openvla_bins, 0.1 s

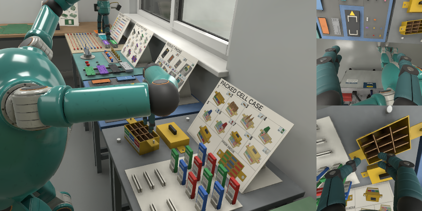R -37 81 1083, -7 86 51, -20 -51 84, 39, tips 0 -29 146, 12 27 146, -12 27 146. L -253 -341 1250, -4 89 46, 38 44 -81, 126, tips 0 75 145, 12 -74 147, -12 -74 147. Base. Camera 696, 5 -88 -46

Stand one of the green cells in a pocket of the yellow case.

132 130 123 127 141 135 80 128 128 128 128 128 128 128 128 128 128 128 128 128 128 128 255 128 128 128 128 128 128 128 128 128 128 128 128
